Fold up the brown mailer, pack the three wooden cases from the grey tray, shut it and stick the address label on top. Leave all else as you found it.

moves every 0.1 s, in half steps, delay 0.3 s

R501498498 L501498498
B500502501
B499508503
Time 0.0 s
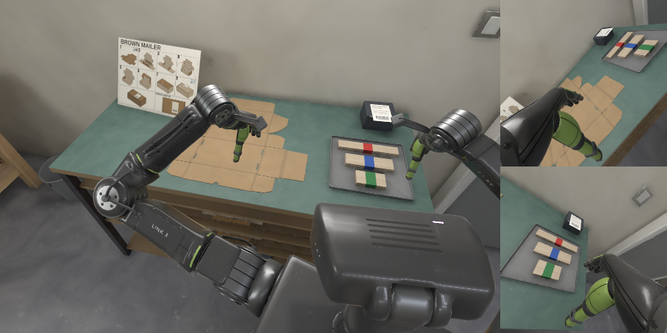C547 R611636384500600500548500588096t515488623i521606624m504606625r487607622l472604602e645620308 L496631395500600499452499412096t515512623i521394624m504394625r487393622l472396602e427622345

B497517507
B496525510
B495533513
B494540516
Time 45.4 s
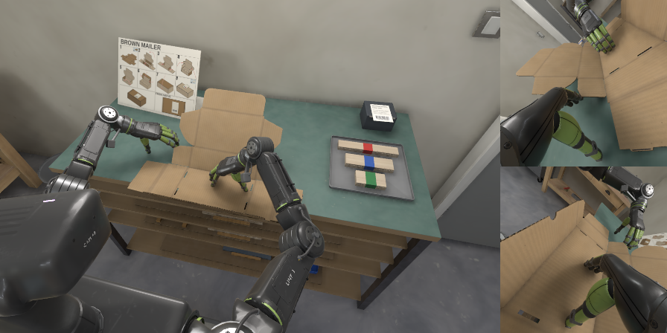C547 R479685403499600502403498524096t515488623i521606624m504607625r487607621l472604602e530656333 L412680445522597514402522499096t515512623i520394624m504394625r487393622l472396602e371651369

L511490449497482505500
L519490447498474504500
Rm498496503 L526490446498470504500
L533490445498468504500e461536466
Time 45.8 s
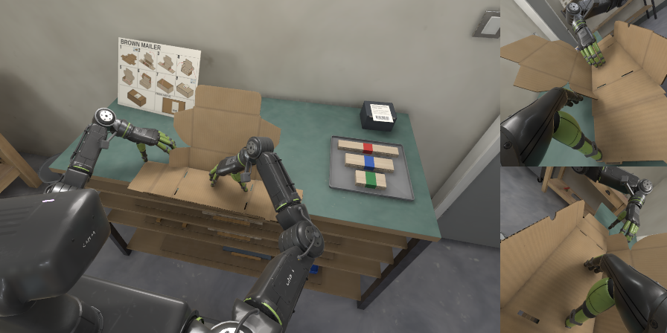C547 R479685403499600502403498524096t515488623i521606624m504606625r487607621l472604602e530656333 L413679432521598502402521496096t515512623i521395624m504394625r487393622l472396602e362662363

L536490449498468504500
L540494458498468504500i501499500
L544498467498468504500i500498499
L547500470496468503500
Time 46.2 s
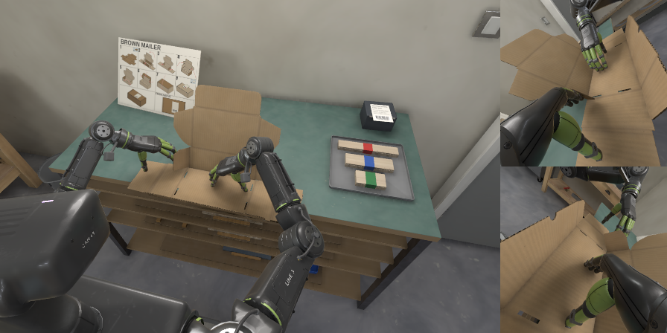C547 R479685403499600502403498524096t515488623i521606624m504606625r487607621l472604602e530656333 L418677421517598505405518475096t515512623i522395624m504394625r487393622l472396602e356669357

L549500476496468503500
L548504482496468503500
L548506491496466503500i501495498
L546508499496468503500i501494498
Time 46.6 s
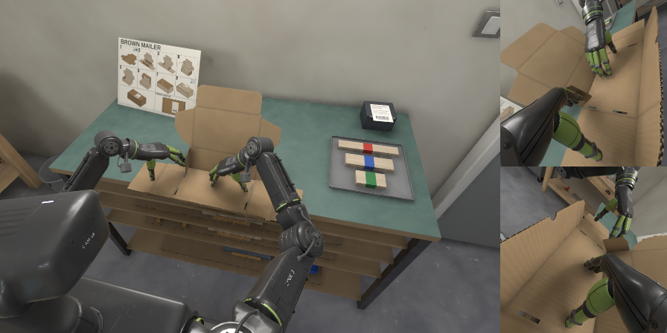C547 R479685403499600502403499524096t515488623i521606624m504607625r487607621l472604602e530656333 L427677413512599507414514452096t515512623i521397625m504394625r487393622l472396602e355673354

L547508504495468504500i501493497
L545510512495466504500
L529504513495472504500i500495498
L482476495493492505500i500495498
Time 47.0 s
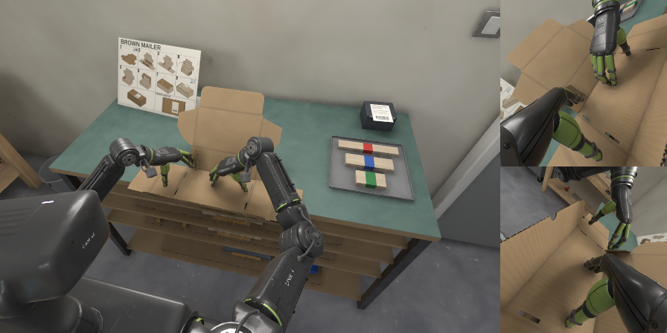C547 R479685403499600502403499524096t515488623i521606624m504607625r487607621l472604602e530656333 L438678411507599507431510429096t515512623i521396625m504394625r487393622l472396602e365675357

L440452478493510505500
L417440477495520504500
Rm499494503 L413440484495526504500i499500500
L413440489496530503500i500501500
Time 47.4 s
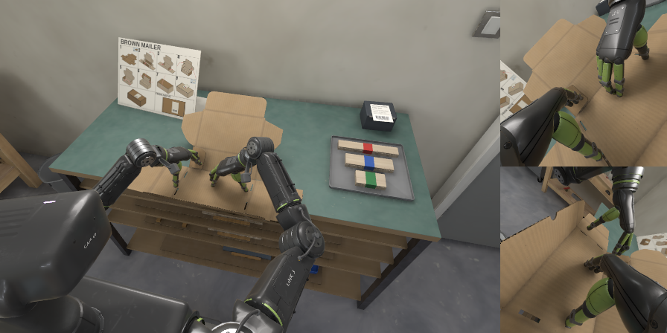C547 R479685403499600502403498524096t515488623i521606624m504607625r487607621l472604602e530656333 L439676411503600504441504420096t515512623i521393624m504394625r487393622l472396602e367672359

L414452482499530502500i500502501
L410480469504528497500
L407508458506528492500
L404518455506528489500
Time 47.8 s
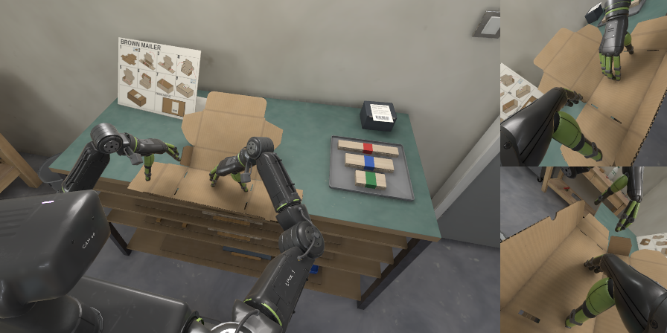C547 R479685403499600502403498524096t515488623i521606624m504607625r487607621l472604602e530656333 L423664407501600501428502430096t515512623i521393624m504394625r487393622l472396602e357667359

L410520451506526489500e421524418
L426528443506524489500e435528412
L442536434505522491500e445532406
L461544423505518491500e461540401
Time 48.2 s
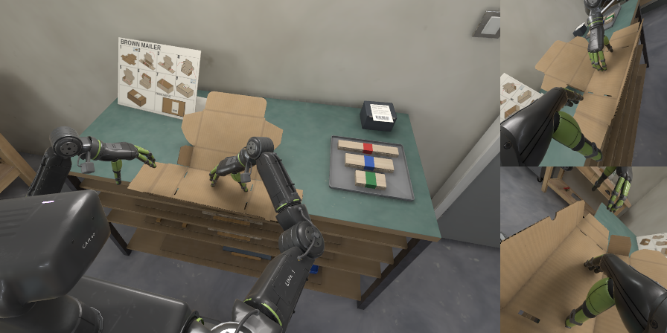C547 R479685403499600502403498524096t515488623i521606624m504607625r487607621l472604602e530656333 L403664398507600505416508447096t515512623i521394624m504394625r487393622l472396602e339669347

L485550420502512492500
L520552431500502496500
L545544460499492497500
L544526507498486499500
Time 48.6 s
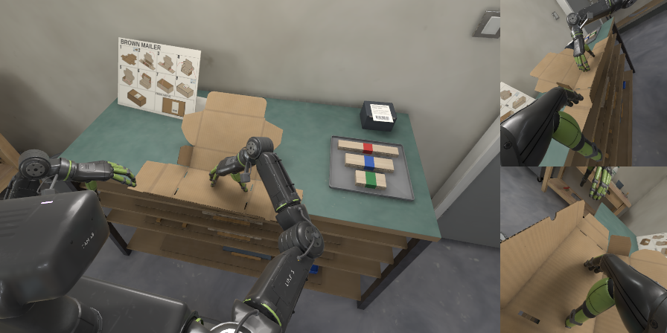C547 R479685403499600502403499524096t515488623i521606624m504606625r487607621l472604602e530656333 L390671383516598508409518462096t515512623i521394624m504394625r487393622l472396602e328677326

L533508544499480502500
L534498556498474504500e523496550
L541492551495472504500e532496560
L547490545494470508500e537492567
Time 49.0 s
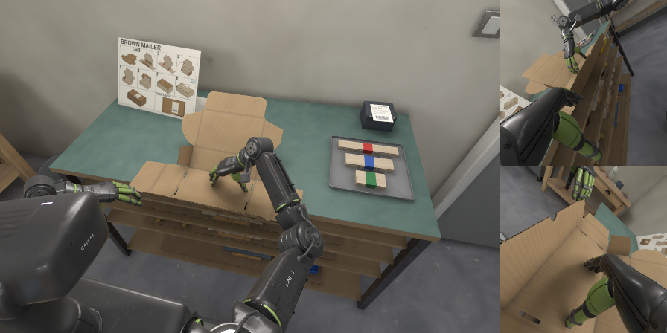C547 R479685403499600502403499524096t515488623i521606624m503607625r487607621l472604602e530656333 L398680376518598509413521456096t515512623i521395624m504394625r487393622l472396602e331684319

Rm500495503 L549488539494470508500m499499500e545492569
L553488528494468508500
L559490517492466507500
L559490508490468506500m500498500
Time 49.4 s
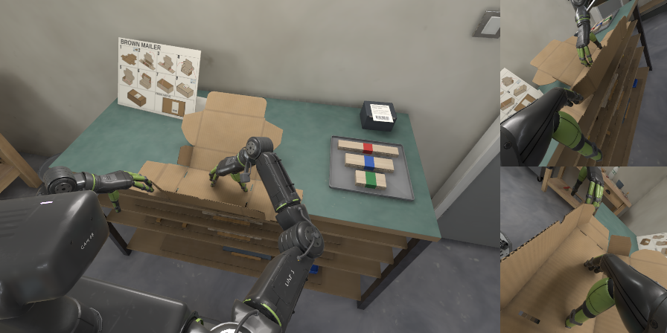C547 R479685403499600502403499524096t515488623i521606624m504606625r487607621l472604602e530656333 L405679386512599509422515440096t515512623i521395624m505394625r487393622l472396602e336683329

L562492503489468508500i500498499m500499500
L564492497486470509500e563472560
L563494492486472506500i501497499m500501500e549458557
Rm499495502 L559498481488472505500i501497499e545458548
